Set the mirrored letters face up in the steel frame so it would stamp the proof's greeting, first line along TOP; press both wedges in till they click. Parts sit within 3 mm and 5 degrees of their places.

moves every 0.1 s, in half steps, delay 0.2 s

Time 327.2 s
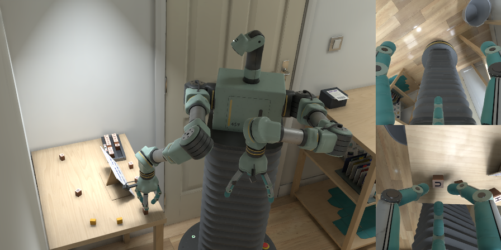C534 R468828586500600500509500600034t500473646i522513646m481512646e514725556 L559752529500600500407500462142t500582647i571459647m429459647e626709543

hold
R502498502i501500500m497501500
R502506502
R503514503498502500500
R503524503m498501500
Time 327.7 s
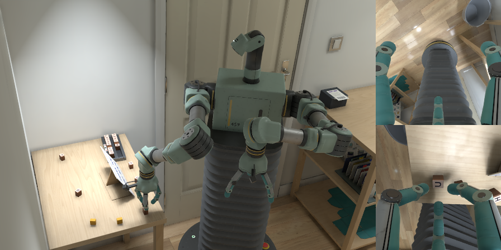C534 R468828586500600501509499600034t500473646i522513646m480512646e514725556 L559752528500600500407500462142t500582647i571459647m429459647e626709543

R502526502
R502526502
R502520502
hold
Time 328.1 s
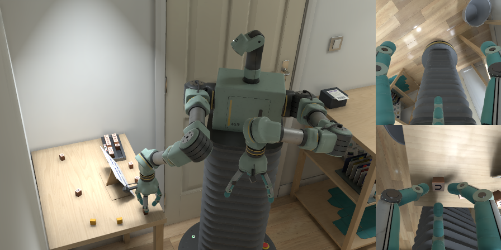C534 R468832586500600500510500600037t500473646i523513646m477513646e514729555 L559752528500600500407500462142t500582647i571459647m429459647e626709543

hold
R502498500
hold
hold
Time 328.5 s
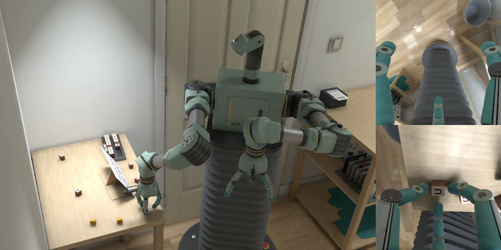C534 R469834586500600500510500600037t500473646i523513646m477513646e514732555 L559752528500600500407500462142t500582647i571459647m429459647e626709543

Rt500508500i494496500
hold
Rt500506500
Ri497499500
Rt500502500i496498500
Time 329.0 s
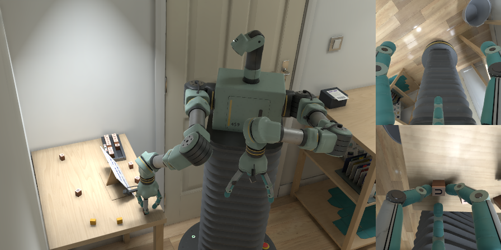C534 R469834585500600500510500600029t500480647i519511647m477513646e514732555 L559752528500600500407500462142t500582647i571459647m429459647e626709543

Rt500503500i494497499
Rt500504500i493496499
Rt500504499i493495498
Rt500504498i495493497
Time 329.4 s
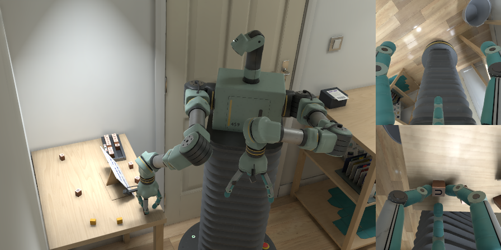C534 R469834585500600500510500600028t500480647i516511647m477513646e514732555 L559752528500600500407500462142t500582647i571459647m429459647e626709543

Rt500504497i496492496
hold
hold
hold
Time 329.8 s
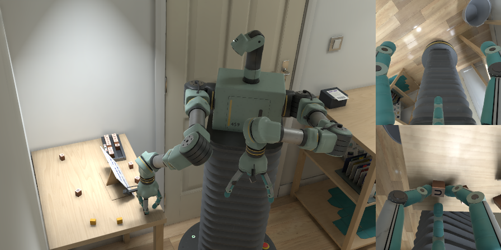C534 R469834585500600500510500600027t500480647i515510647m477513646e514732555 L559752528500600500407500462142t500582647i571459647m429459647e626709543

R502476502e500474500
R499454506500502500500e496454501
R493438523498510500500e481442502
R481438549498520500500e456448505
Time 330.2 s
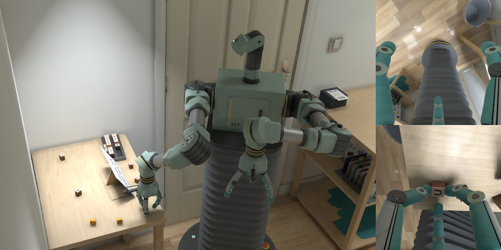C534 R469833585500600500510500600027t500480647i516510647m477513646e514731555 L559752528500600500407500462142t500582647i571459647m429459647e626709543

R466456587496538499500e425490506
R451478618494552499500e384528513
R442494639494562499500e353546525
R439498644494566501500e326536547
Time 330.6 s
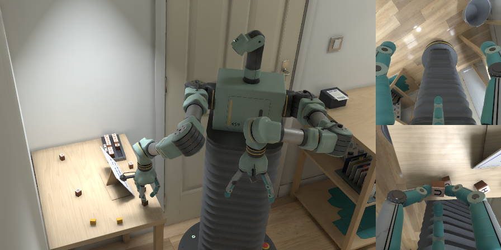C534 R465823595500600498525502597027t500480647i516510647m477513646e507722556 L559752528500600500407500462142t500582647i571459647m429459647e626709543

R441498645494566501500e319528568
R441498645493566503500e323524587
R443498645493566503500e333524606
R443498643495566503500e351518616
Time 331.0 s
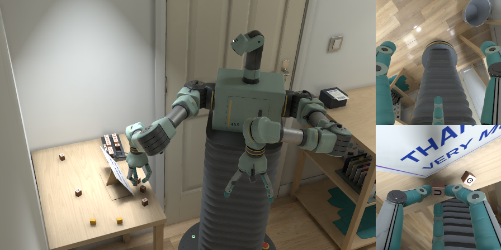C534 R454823620499600494560505579027t500480647i516510647m477513646e477729564 L558752528500600500407500462142t500582647i571459647m429459647e626709543

R445496644495566505500
R446496642495564505500
R444496641495564505500e399500639
R444496641497564505500e418498639
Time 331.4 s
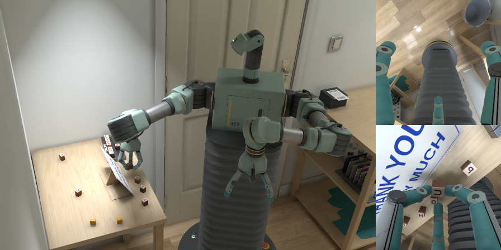C534 R443823645494599492587509549027t500480647i516510647m477513646e448733585 L559752529500600500407500462142t500582647i571459647m429459647e626709543

R444498641497566505500e434504629
R447498638499564506500
R456502615499552506500
R469506583499538506500
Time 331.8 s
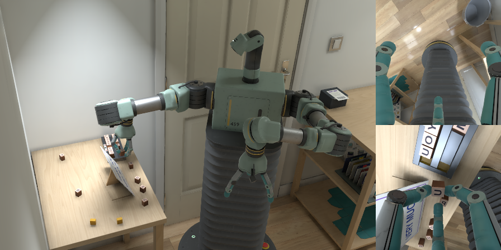C534 R432823670488599493599513510027t500480647i516510647m477513646e431733610 L559752529500600500407500462142t500582647i571459647m429459647e626709543

R484504546499522504500
hold
hold
hold
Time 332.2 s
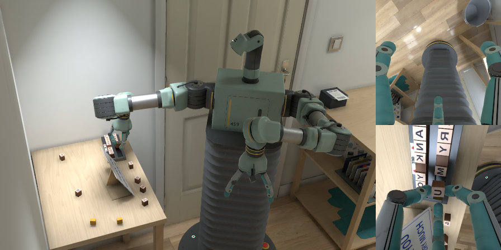C534 R427825684484599495598515488027t500480647i516510647m477513646e426736625 L559752529500600500407500462142t500582647i571459647m429459647e626709543

hold
R502514502502500500500
R501528504
R501534506502502502500
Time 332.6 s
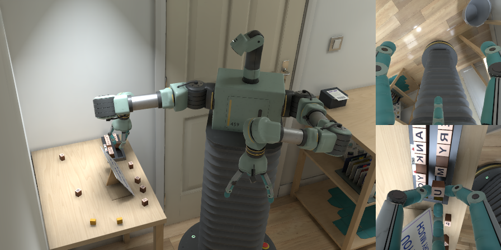C534 R427825684484599495598515488027t500480647i516510647m477513646e426736625 L559752528500600501407500462142t500582647i571459647m429459647e626709543

R501524506
R503512505
hold
R503500503501500496500
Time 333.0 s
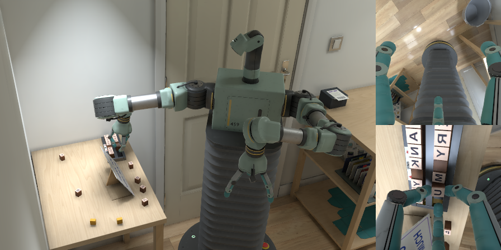C534 R426830684483598496598516487027t500480647i516510647m477513646e426737627 L559752529500600500407500462142t500582647i571459647m429459647e626709543

R502500502502500492500
R498502502505500485500
R494504501506498481500
R494506501506500481500
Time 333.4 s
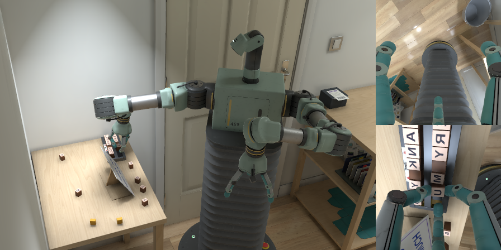C534 R426831685486599497598514487027t500480647i516509647m477513646e426738627 L559752528500600500407500462142t500582647i571459647m429459647e626709543

R496506501505500485500
R497504503504500491500
hold
hold
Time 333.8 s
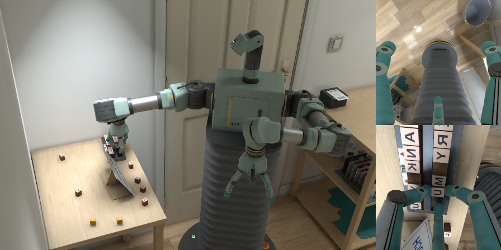C534 R425832685497600501599503487027t500480647i516509647m477513646e427739624 L559752528500600500407500462142t500582647i571459647m429459647e626709543

hold
Rt500499500i510506500
Rt500498500i509505498
Ri508505498
R504498501498500500500t500499500i505503500
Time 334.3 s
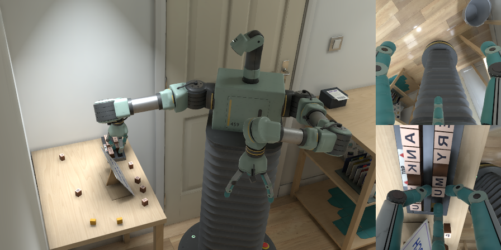C534 R425833685498600501599502488030t500479647i519512646m477513646e427740624 L559752528500600500407500462142t500582647i571459647m429459647e626709543

Ri500500501
Rt500501500i498499502
hold
hold
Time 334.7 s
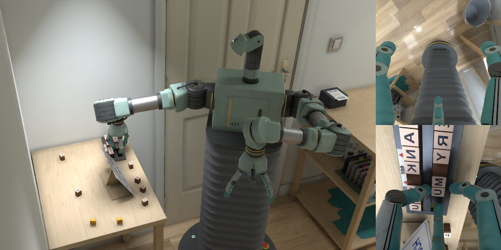C534 R425833685498600501599502488035t500478647i525515646m477513646e427739624 L559752529500600500407500462142t500582647i571459647m429459647e626709543

Ri499499500
Rt500501500
hold
hold
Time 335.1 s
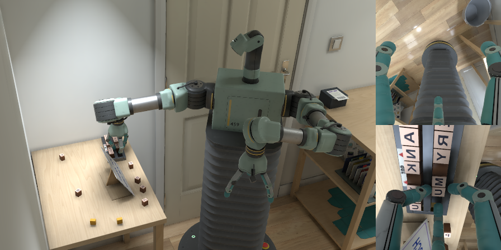C534 R425833685498600501599502488033t500479647i523514647m477513646e427739624 L559752528500600500407500462142t500582647i571459647m429459647e626709543

hold
R502478502
R502460498
R511454480500498500500
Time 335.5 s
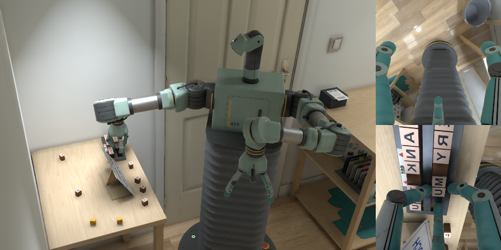C534 R425833685498600501599502488033t500479647i522513647m477513646e427739624 L559752529500600500407500462142t500582647i571459647m429459647e626709543

R523464454500496500500
R542478413500494500500
R557488382500490500500t500499500
R566496359500488500500
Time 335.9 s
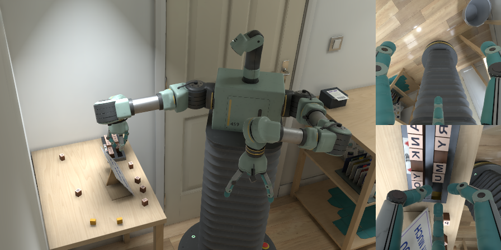C534 R428826680498600501599502489033t500480647i523513647m477513646e428737619 L559752529500600500407500462142t500582647i571459647m429459647e626709543

R569498356500488498500
R569498356498488498500e598484362
R569496356498488498500e614476366
R569496356498488498500e634474370
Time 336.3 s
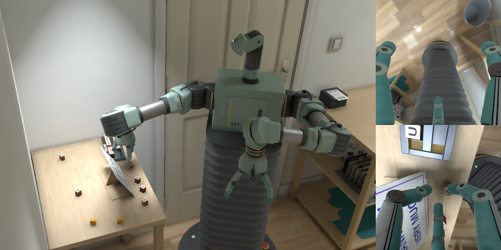C534 R439825655498600501600502496033t500479647i523513647m477513646e439735596 L559752528500600501407500462142t500582647i571459647m429459647e626709543

R569498356498488498500e648474377
R569498356498488498500e662472391
R569498356498488500500e670464407
R567496355500488500500e676460427
